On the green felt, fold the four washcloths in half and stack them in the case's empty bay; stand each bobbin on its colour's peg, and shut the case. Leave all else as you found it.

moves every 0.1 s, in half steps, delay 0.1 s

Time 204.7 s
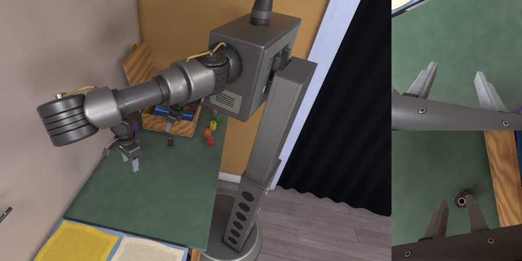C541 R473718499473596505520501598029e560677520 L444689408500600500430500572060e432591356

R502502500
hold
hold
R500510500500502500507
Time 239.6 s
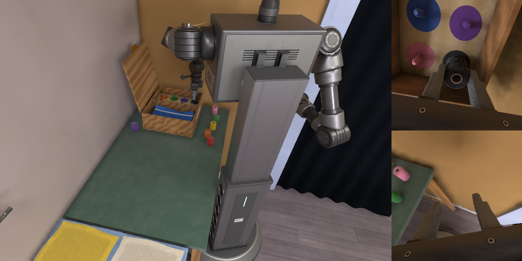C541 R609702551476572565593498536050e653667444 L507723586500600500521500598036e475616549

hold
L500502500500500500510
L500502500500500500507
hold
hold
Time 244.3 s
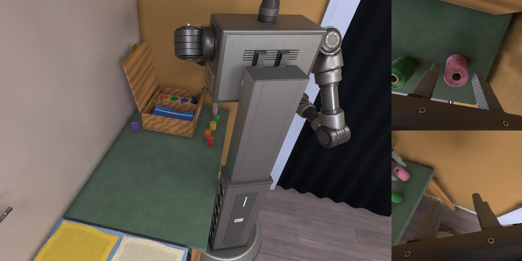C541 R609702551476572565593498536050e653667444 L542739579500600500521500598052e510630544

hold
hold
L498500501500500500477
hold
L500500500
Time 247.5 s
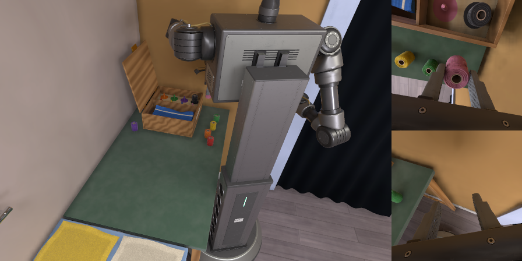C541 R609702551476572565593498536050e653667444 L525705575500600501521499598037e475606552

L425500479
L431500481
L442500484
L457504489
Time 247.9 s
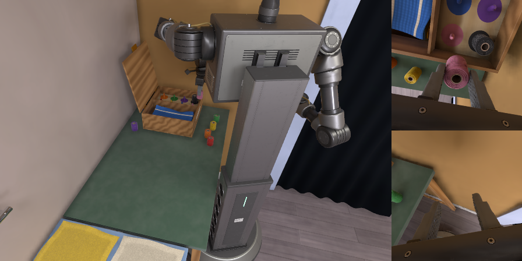C541 R609702551476572565593498536050e653667444 L511705571500600501521500598037e463605549

L471510493
L480516497
L484520498
L486520499
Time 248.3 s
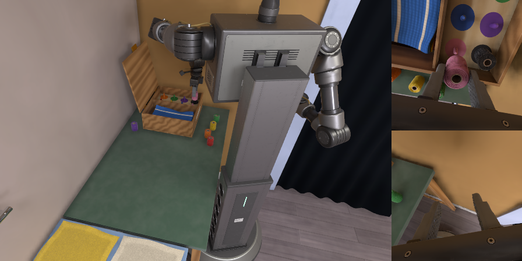C541 R609702551476572565593498536050e653667444 L506707570500600500521500598037e459606547

L488516497
L492508498
hold
hold
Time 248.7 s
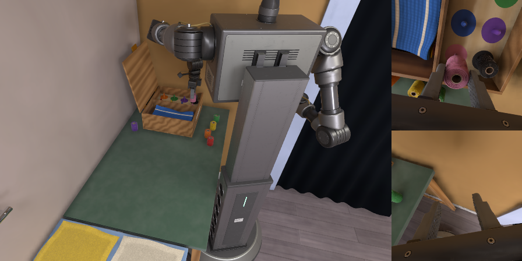C541 R609702551476572565593498536050e653667444 L503710570500600500521500598037e458607546

L502500500
hold
L500504500
L500512500
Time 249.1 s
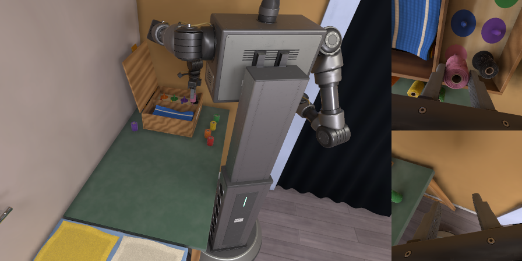C541 R609702551476572565593498536050e653667444 L504710570500600500521500598037e458607546

L500520498
L500526498
L500526500
L500524500
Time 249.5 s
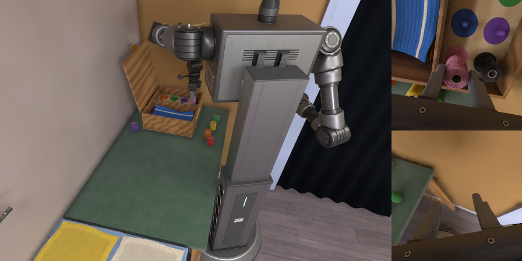C541 R609702551476572565593498536050e653667444 L504715570500600500521500598037e460610546

L500522500
L500522500
L500522500
L500518500
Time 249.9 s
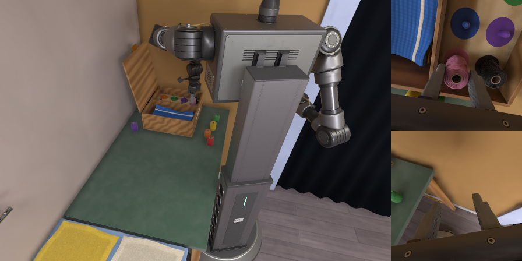C541 R609702551476572565593498536050e653667444 L504719570500600500521500598037e461613545

L500516500
L500514500
L500514500
L500510500
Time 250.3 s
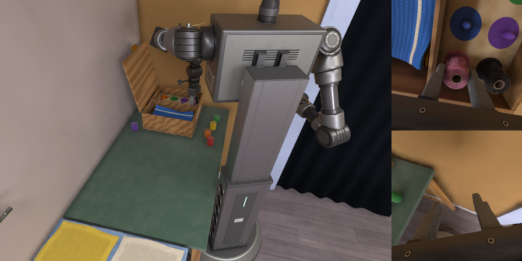C541 R609702551476572565593498536050e653667444 L504722570500600500521500598037e462615545

L500508500
hold
hold
L500500500500500500510
L500500500500500500506
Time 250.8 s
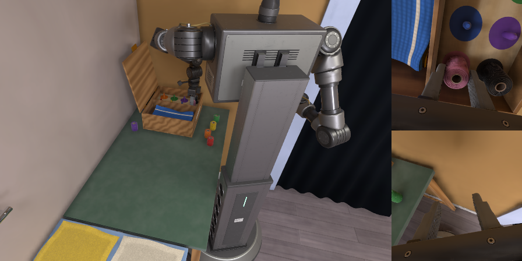C541 R609702551476572565593498536050e653667444 L504723570500600500521500598037e462616545

hold
hold
hold
hold
L500490500
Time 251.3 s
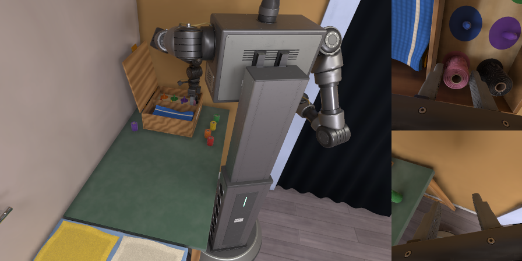C541 R609702551476572565593498536050e653667444 L504723570500600500521500598043e462616545

L500476500
L500464500
L500460500
L500464500
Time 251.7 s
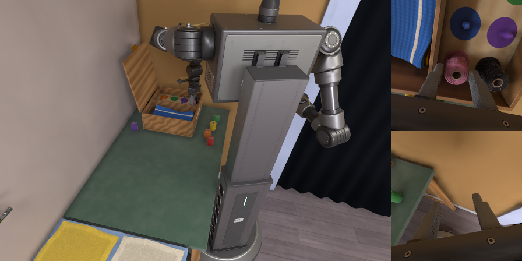C541 R609702551476572565593498536050e653667444 L504718570500600501521499598043e460612545

L500470500
L509478496
L521486491498500500504
L538490487
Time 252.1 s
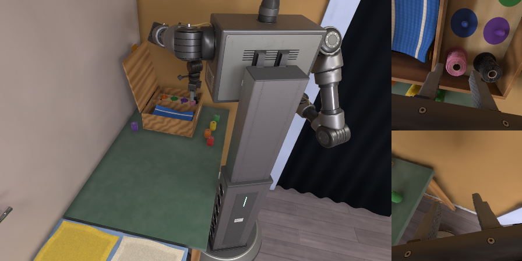C541 R609702551476572565593498536050e653667444 L505713569500600500521500598043e460610546

L552492482500500500506
L565494477
L568496476
L577504474
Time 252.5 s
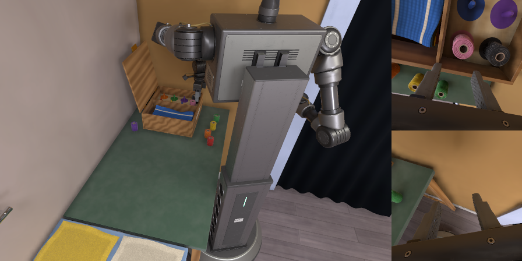C541 R609702551476572565593498536050e653667444 L515711566500600500521500598049e467611549

L579510470500500500504
L581518471
L577522474
L565528477
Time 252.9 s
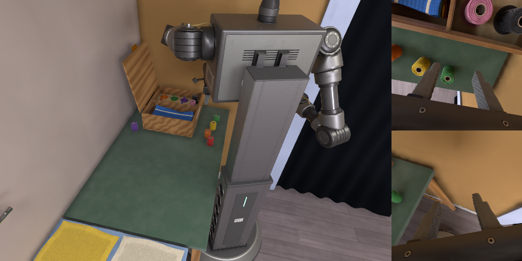C541 R609702551476572565593498536050e653667444 L530714561500600500521500598053e480615550

L548532481
L536534486
L532536489
L527534492
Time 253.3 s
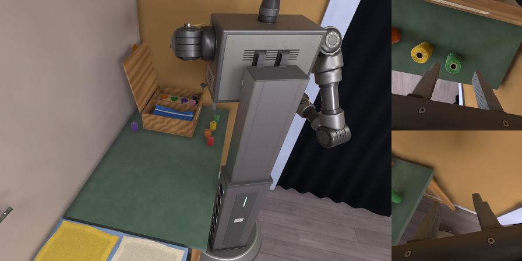C541 R609702551476572565593498536050e653667444 L539720557500600500521500598053e488621549

L522528493
L514516495
hold
L500500500
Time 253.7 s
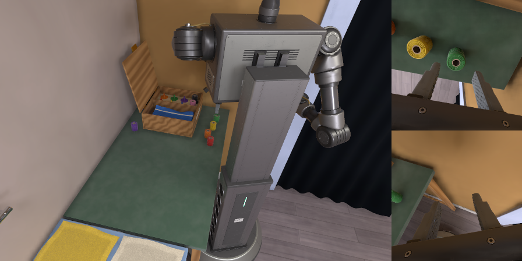C541 R609702551476572565593498536050e653667444 L543724556500600500521500598053e492624548

hold
hold
L500512500
L500524500
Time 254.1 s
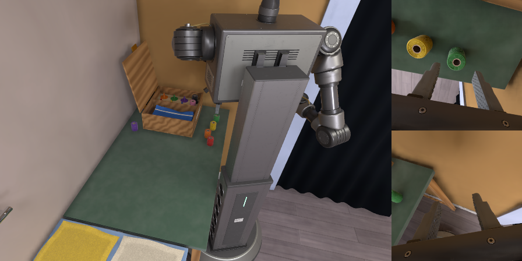C541 R609702551476572565593498536050e653667444 L543725556500600500521500598053e492624548

L500536500
L498538500
L498540500
L500536500
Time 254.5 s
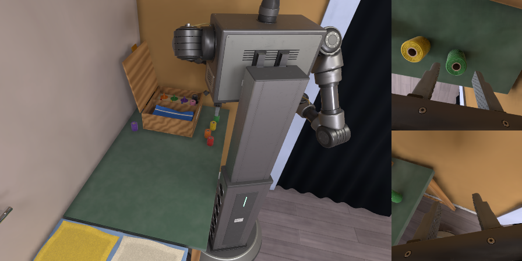C541 R609702551476572565593498536050e653667444 L543730556500600500521500598053e493627547

L500532500
L500524500
L500520500
L500516500
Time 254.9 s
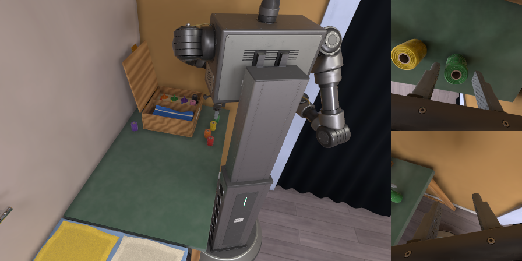C541 R609702551476572565593498536050e653667444 L543737556500600500521500598053e495631545

L500510500
hold
L500500500
hold
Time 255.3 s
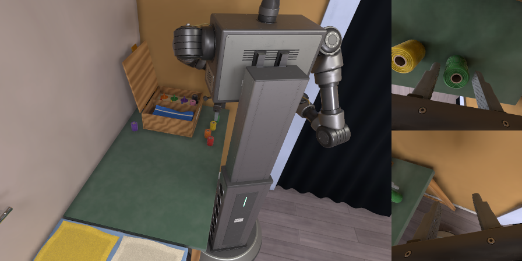C541 R609702551476572565593498536050e653667444 L543739556500600500521500598053e496632544

hold
L500500500500500500477
hold
hold
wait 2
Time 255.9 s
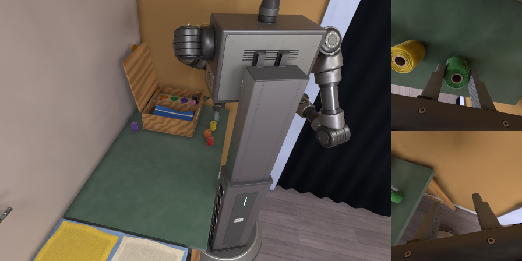C541 R609702551476572565593498536050e653667444 L543739556500600500521500598037e496632544

hold
hold
L498500500500500500490
hold
hold
L500500500
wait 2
L498484501
L496466501
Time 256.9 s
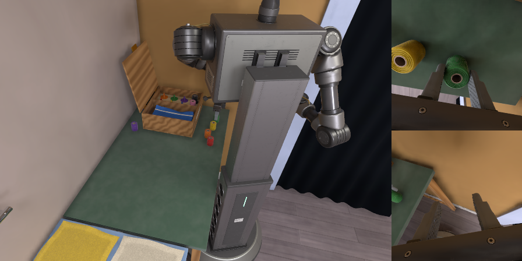C541 R609702551476572565593498536050e653667444 L543739556500600500521500598037e495632544

L493450502
L496444501
L493436504
L491434504
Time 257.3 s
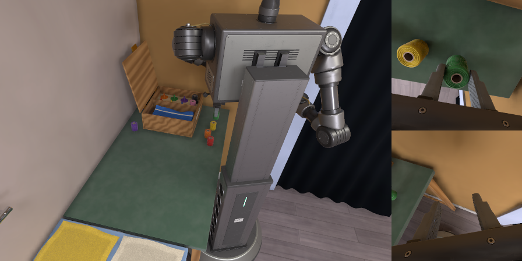C541 R609702551476572565593498536050e653667444 L542729557500600501521499598037e491625548

L490438506
L486442505
L479446509
L472446514
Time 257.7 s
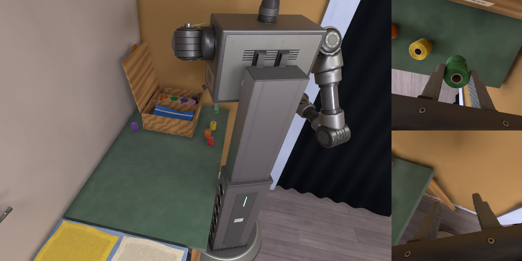C541 R609702551476572565593498536050e653667444 L540717558500600501521499598037e486618550

L460448521
L450452527
L441462531
L438474534
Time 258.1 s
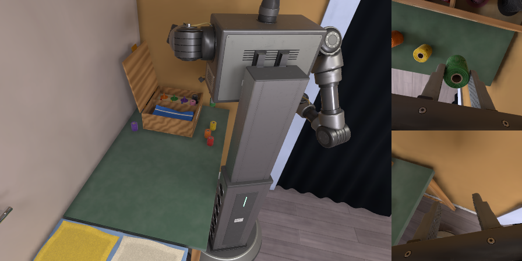C541 R609702551476572565593498536050e653667444 L532708562500600501521499598037e477610551

L433486537
L428494540500498500500
L420500542500496500500
L412500546500494500500
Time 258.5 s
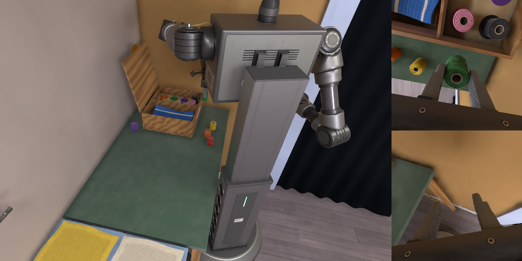C541 R609702551476572565593498536050e653667444 L519705569500600500520500598037e467607550

L405500551
L403500552500496500500
L403500552500496500500
L405500551500494500500
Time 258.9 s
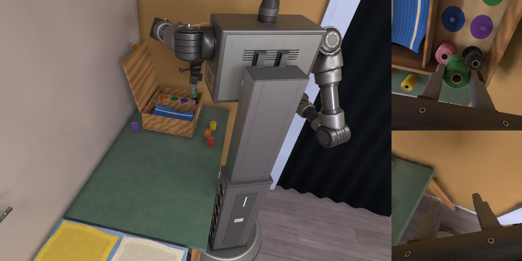C541 R609702551476572565593498536050e653667444 L501705578500600500517500599037e458604547

L412498548
L420498542502496500500
L431498537502496500500
L445500530
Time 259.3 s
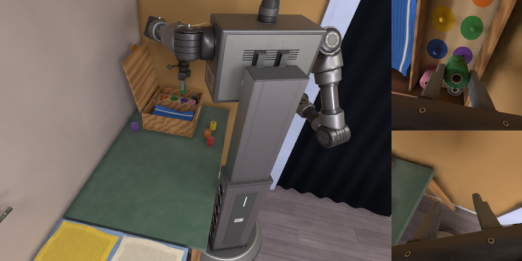C541 R609702551476572565593498536050e653667444 L484705587500600500514500599037e453603545

L459504523500496500500
L469510515
L475516510
L479518509
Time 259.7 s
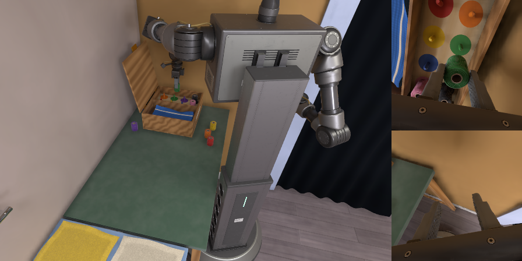C541 R609702551476572565593498536050e653667444 L476706591500600500512500599037e454604545

L482518508
L486516507
L493510504
L498504501
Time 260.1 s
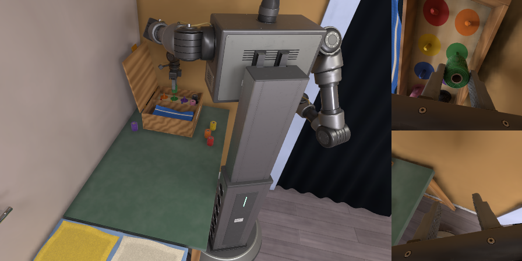C541 R609702551476572565593498536050e653667444 L473710593500600500512500599037e455606545

hold
hold
L500508500
L500518500
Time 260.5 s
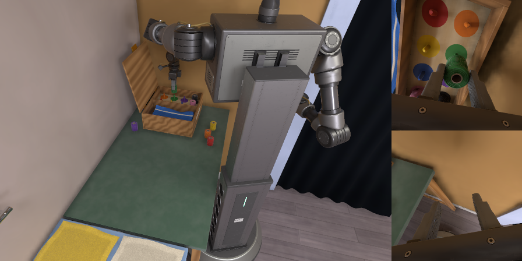C541 R609702551476572565593498536050e653667444 L473710593500600500512500599037e455606545

L500526498
L500526500
L500524500
L500522500
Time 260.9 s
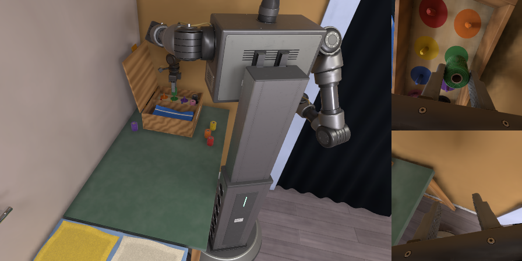C541 R609702551476572565593498536050e653667444 L473715593500600500512500599037e457610545

L500522500
L500522500
L500520500
L500518500
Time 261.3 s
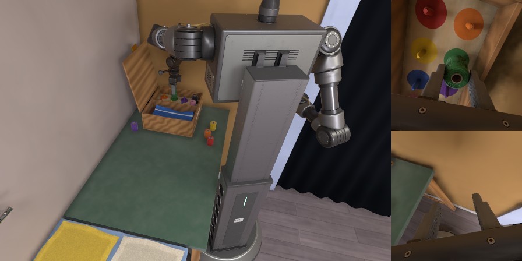C541 R609702551476572565593498536050e653667444 L473719593500600500512500599037e459613545

L500516500
L500514498
L500510500
L500510500
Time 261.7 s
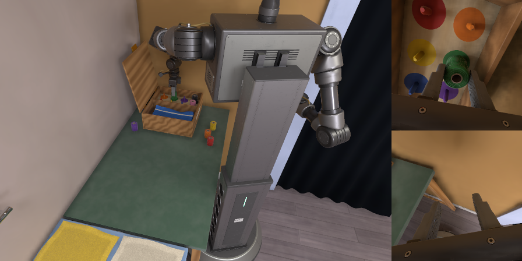C541 R609702551476572565593498536050e653667444 L473722593500600500512500599037e461615545

hold
hold
hold
L500500500500502500510
L500500500500502500505
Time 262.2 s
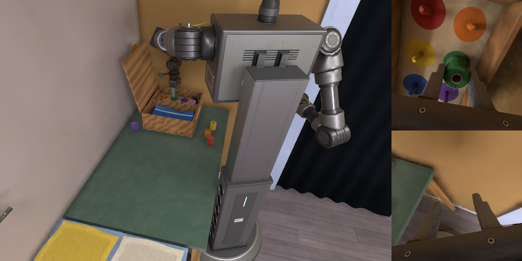C541 R609702551476572565593498536050e653667444 L473723593500600500512500599037e461616545

L500500500500500500500
L500500500
hold
hold
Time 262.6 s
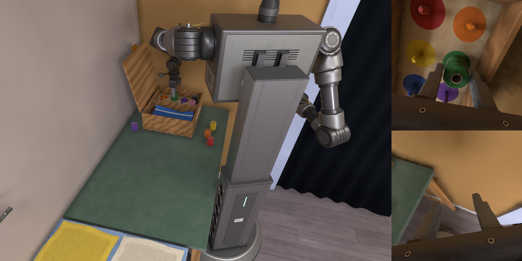C541 R609702551476572565593498536050e653667444 L473723593500600500512500599042e461616545

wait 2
L500488500
L500476500
L500464500
L500464498
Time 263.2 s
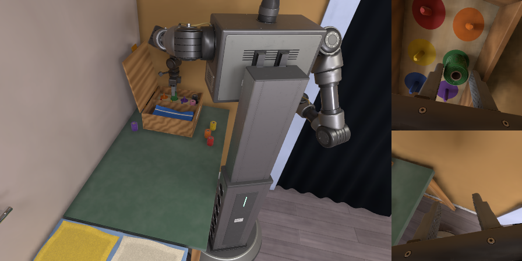C541 R609702551476572565593498536050e653667444 L473719593500600500512500599042e459613545

L500464500
L502468499
L510474492500502500500
L521480482500502500503
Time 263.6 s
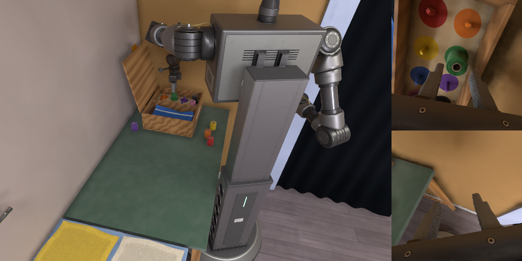C541 R609702551476572565593498536050e653667444 L473713592500600501513499599042e456608545

L537486468500504500500
L552488457500504500504
L562490447
L565494444498504500500
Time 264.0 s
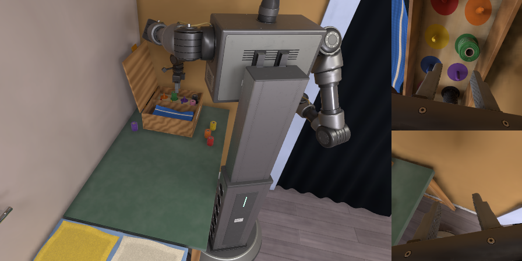C541 R609702551476572565593498536050e653667444 L482711585500600501515499599046e453606544

L568498441
L571500439500504500503
L574500434500504500500
L577500429
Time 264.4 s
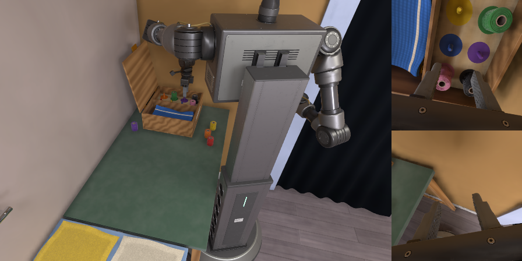C541 R609702551476572565593498536050e653667444 L495710574500600501518499598049e454607544

L583502424498504500500
L583502424498504500503
L582502428500504500500
L579504429500504500500
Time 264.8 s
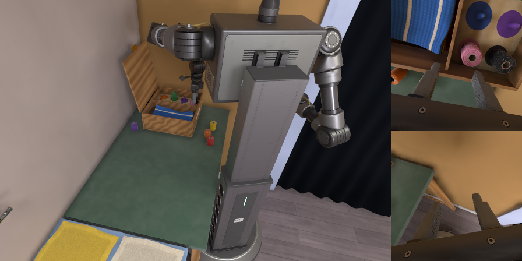C541 R609702551476572565593498536050e653667444 L509710561500600500520500598052e458610545

L579508431
L576514434
L570520441
L561526447
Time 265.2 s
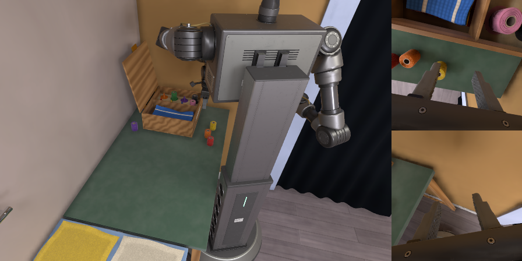C541 R609702551476572565593498536050e653667444 L526713547500600500521500598052e471617548

L547530460
L536532470
L528536478
L523536483
